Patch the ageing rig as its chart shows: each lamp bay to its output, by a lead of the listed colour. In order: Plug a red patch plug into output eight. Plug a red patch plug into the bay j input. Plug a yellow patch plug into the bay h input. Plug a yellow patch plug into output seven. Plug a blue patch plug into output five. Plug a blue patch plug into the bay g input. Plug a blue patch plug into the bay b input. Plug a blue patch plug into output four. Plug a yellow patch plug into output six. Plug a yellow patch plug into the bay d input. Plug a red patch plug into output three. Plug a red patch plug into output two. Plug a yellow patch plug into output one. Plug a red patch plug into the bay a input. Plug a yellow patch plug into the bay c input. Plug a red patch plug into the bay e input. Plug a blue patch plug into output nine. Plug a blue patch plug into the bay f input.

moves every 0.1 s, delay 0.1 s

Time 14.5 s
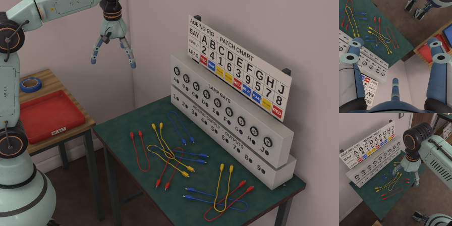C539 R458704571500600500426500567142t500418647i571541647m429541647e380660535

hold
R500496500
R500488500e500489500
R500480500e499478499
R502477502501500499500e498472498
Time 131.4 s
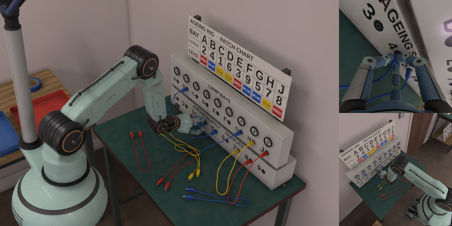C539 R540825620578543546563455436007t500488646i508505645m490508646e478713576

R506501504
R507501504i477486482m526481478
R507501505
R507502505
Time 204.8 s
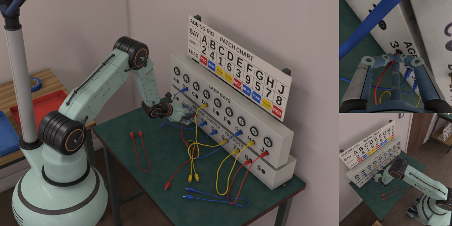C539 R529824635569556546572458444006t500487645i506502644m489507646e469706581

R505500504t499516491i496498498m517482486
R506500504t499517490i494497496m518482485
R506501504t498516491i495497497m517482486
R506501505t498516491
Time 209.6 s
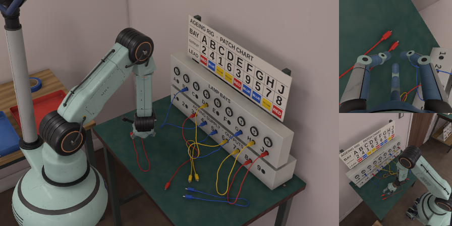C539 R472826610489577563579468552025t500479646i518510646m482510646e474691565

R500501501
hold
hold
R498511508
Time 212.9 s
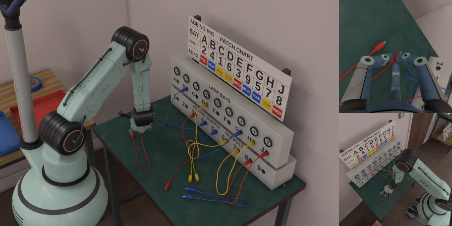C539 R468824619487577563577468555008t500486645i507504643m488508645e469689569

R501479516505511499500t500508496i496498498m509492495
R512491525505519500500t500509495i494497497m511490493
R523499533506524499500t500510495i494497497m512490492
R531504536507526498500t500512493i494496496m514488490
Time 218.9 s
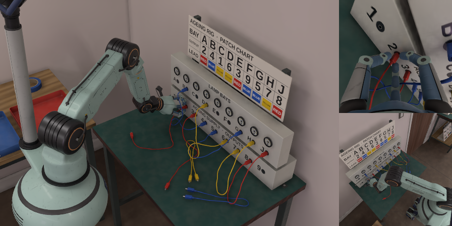C539 R519824651571549550570456444022t500481647i516510646m483509647e460712590

R478494488t500499500
R474492486
R474492484499498500500
R480493478496493500500
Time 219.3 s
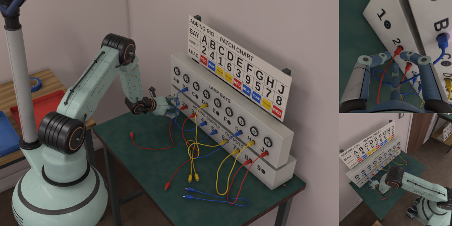C539 R510821646571549551571456444025t500480647i517510646m482510647e457707590

R486494469493488501500
R492495459492487503500
R497496452491488504500
R501497448492490504500
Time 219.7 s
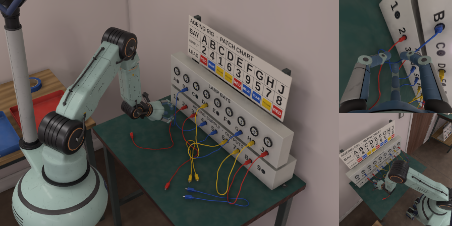C539 R503818632560556556580454461025t500480647i517510646m482510647e459698584

R504498447493492505500
R506499449494494505500
R507499449495496505500
R507500449496497505500
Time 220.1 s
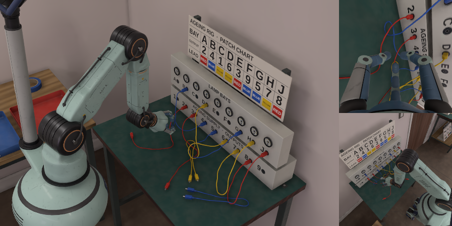C539 R504818609550566557586456475025t500480647i517510646m482510647e469690570

R508501448497498505500
R509501449498498505500
R509501449498499504500
R509502449499500504500
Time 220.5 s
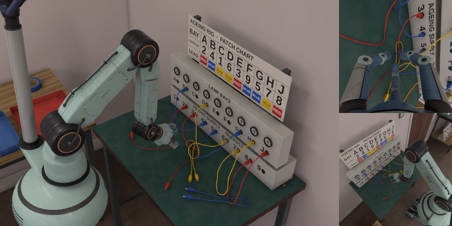C539 R507818586543571556590462479025t500480647i517510646m482510647e479686554

R510502449499500504500
R511503449499500503500
R511504449500500503500
R512505450501500502500
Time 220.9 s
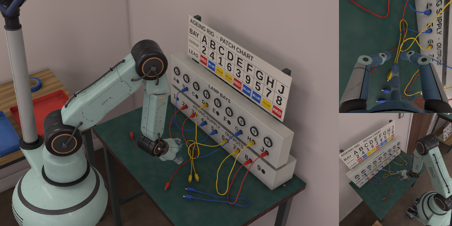C539 R511819564539574555592466479025t500480647i517510646m482510647e487685535

R513507451501499501500
R515510454501496500500
R517513459500492498500
R515518478500490498500
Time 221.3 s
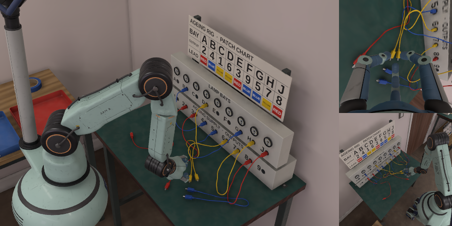C539 R517822543536573559593467483025t500480647i517510646m482510647e493689514

R512519498500491498500
R507512504500494499500
hold
R500500500
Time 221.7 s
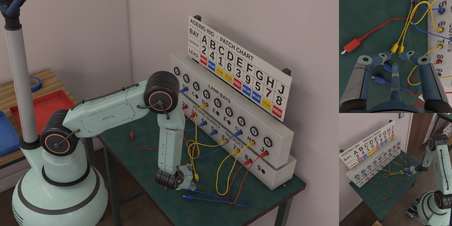C539 R521829541531572563594465494025t500480647i517510646m482510647e497696507

hold
R501501502
R503508508
R504515515
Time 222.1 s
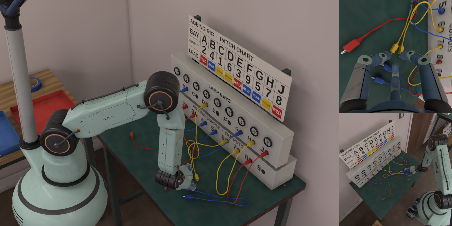C539 R521829541531572563594465493025t500480647i517510646m482510647e497697507

R506515517
R507511515
R504510510
R502508505
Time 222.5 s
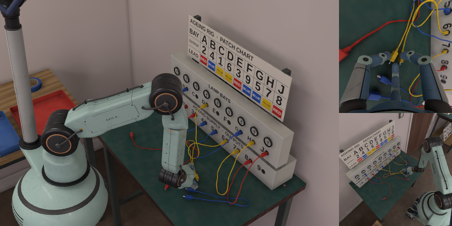C539 R523835548531572563594466494025t500480647i517510646m482510647e500702513

R501506502
R501505501t500503501i496497500m504497500
hold
Rt500502501i496497500m503497500
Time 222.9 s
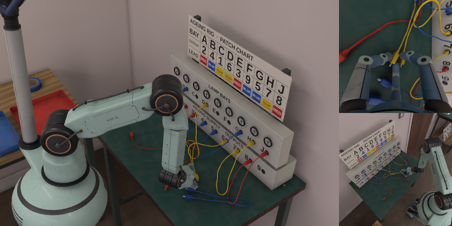C539 R523836549530572563594466494019t500484646i516509647m485510646e501704514

Rt500503501i496497500m504497500
R503504501499500499500t500498501i496498500m499499500
Ri495498500
Ri495498500
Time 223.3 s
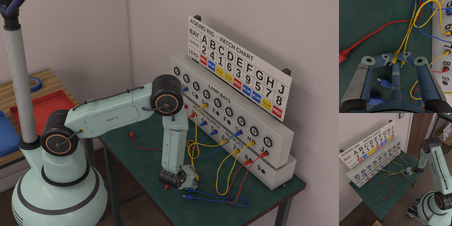C539 R523837549531572562594466494013t500486646i511506647m487509647e501704514

Ri495497500
Ri495497499
Rt500501500i496498497m503497498
Rt500504499i493496495m507495497
hold
Rt500503499
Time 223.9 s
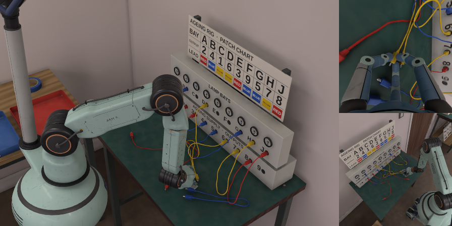C539 R523837549531572563594465494010t500486645i509505647m487508646e501704514

Rt500503499i491495495m506496497
Rt500504498i490495495m507495496
Rt500505498i489494494m508494495
hold
R501503500t500503499i493496496m505496497
R501500500
R501497500
R501493500t500505498i492496496m506495497
R500489500t500506497i495497497m507494496
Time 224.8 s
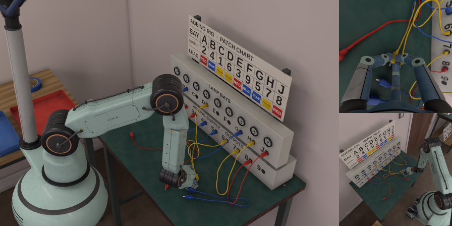C539 R524836549531572562593465494008t500485646i506503645m488508646e501704514

R499484500t500505498i500500501m505495497
R500483500i501501501
R500489500m505494497
Rm504494497
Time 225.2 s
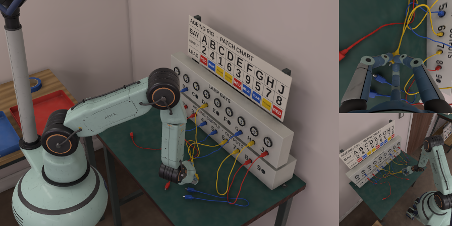C539 R524830549531572562593465494005t500486646i504502644m489508645e498697514

hold
hold
R498492503501507500500m504493497
R495484508501514500500
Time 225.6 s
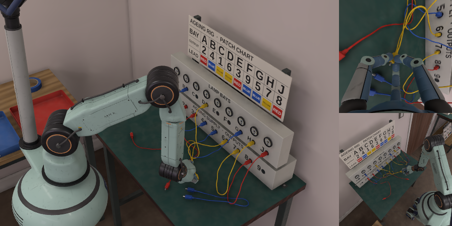C539 R524829549531572562593465494006t500486646i504502644m489508645e497697514

R490482517500517499500
R486485526499517498500t500506497i501500501m504493497
R481489535498516497500
R478492542496513495500
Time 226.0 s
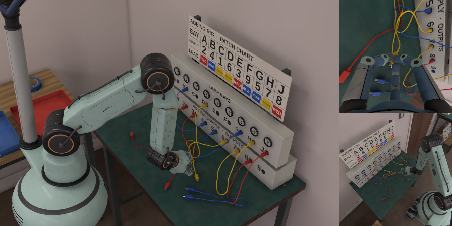C539 R520822556546571553589464472006t500485646i504502645m488507645e492690526

R474494547494510492500i495498497m505494497
R473496549493508489500t500507497i494497496m506493496
R472498552492508487500t500506497i498499498m505493497
R472500554493507486500t500507496i499499499m506492496
